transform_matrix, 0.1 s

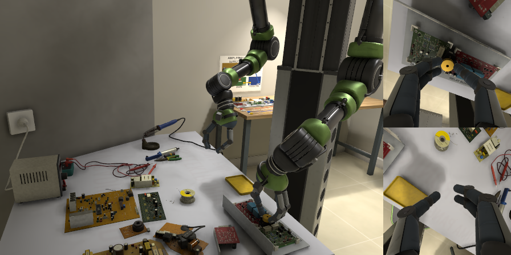R 283 -189 135, 39 -13 -91, 23 -95 23, 25, tips 0 -22 145, 12 21 146, -12 21 147. L 425 102 55, -1 2 -100, -16 -99 -2, 22, tips 0 21 146, 12 -17 146, -12 -18 147. Base. Camera 1122 371 543, -74 -59 -31, -63 78 2
right matrix: 0.892 0.226 0.391 0.283 0.295 -0.947 -0.126 -0.189 0.342 0.228 -0.912 0.135; gripper: 0.025; thumb: 0.000 -0.022 0.145; index: 0.012 0.021 0.146; middle: -0.012 0.021 0.147
left matrix: 0.987 -0.161 -0.006 0.425 -0.161 -0.987 0.018 0.102 -0.009 -0.016 -1.000 0.055; gripper: 0.022; thumb: 0.000 0.021 0.146; index: 0.012 -0.017 0.146; middle: -0.012 -0.018 0.147
base: 0.000 0.000 0.000

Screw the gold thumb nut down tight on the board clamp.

right matrix: 0.892 0.226 0.392 0.283 0.295 -0.947 -0.126 -0.189 0.343 0.228 -0.911 0.135; middle: -0.012 0.021 0.146
left matrix: 0.871 0.492 -0.001 0.425 0.492 -0.871 0.006 0.102 0.002 -0.006 -1.000 0.055; gripper: 0.020; thumb: 0.000 0.019 0.145; index: 0.012 -0.018 0.147
